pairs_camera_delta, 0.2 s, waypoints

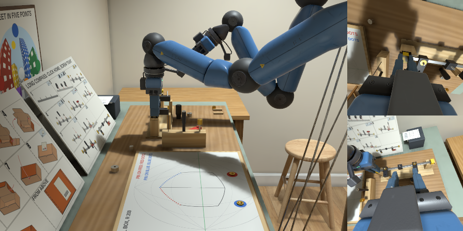R 39 -199 1313, -76 61 23, 3 -32 95, 40. L -63 -13 1197, -1 95 32, 3 -32 95, 15. Base. Camera 475, -1 -95 -32

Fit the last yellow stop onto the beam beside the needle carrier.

R: position x=-5 y=+2 z=+2 rotation rx=-0.1 ry=+0.1 rz=-0.3 | L: position x=+0 y=+19 z=+6 rotation rx=-0.4 ry=+0.3 rz=-0.8 grip=-15 | base forward=+0 left=+0 turn_left=+0.0
